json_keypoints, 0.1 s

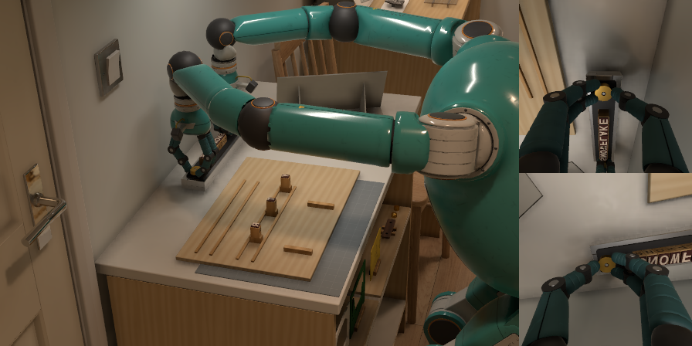R 651 -145 45, 0 -2 -100, 10 99 -2, 15, tips 0 -17 144, 12 16 146, -12 15 146. L 652 65 45, 0 0 -100, 100 -3 0, 16, tips 0 16 144, 12 -15 146, -12 -18 146. Base. Camera -64 1550 943, 31 -82 -49, -94 -33 -4
{"right": {"points": [651.9, -142.4, 165.3, 649.6, -161.9, 45.6, 653.2, -127.1, 45.0], "thumb": [0.0, -16.5, 144.3], "index": [11.5, 16.4, 145.8], "middle": [-11.5, 14.7, 145.9]}, "left": {"points": [651.9, 65.5, 164.6, 669.6, 64.3, 44.6, 634.0, 65.5, 44.6], "thumb": [0.0, 16.2, 144.4], "index": [11.5, -15.4, 145.9], "middle": [-11.5, -17.5, 146.1]}, "base": [0.0, 0.0, 0.000]}

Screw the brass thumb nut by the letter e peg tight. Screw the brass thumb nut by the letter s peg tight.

{"right": {"points": [649.8, -142.4, 165.3, 643.6, -152.6, 45.5, 655.3, -136.1, 45.2], "thumb": [0.0, -1.6, 138.3], "index": [11.5, 5.4, 141.8], "middle": [-11.5, 3.6, 141.7]}, "left": {"points": [651.9, 62.4, 164.6, 660.3, 56.5, 44.6, 642.7, 67.3, 44.6], "thumb": [0.0, 3.2, 139.4], "index": [11.5, -5.2, 141.9], "middle": [-11.5, -5.5, 142.1]}, "base": [0.0, -0.1, -0.001]}
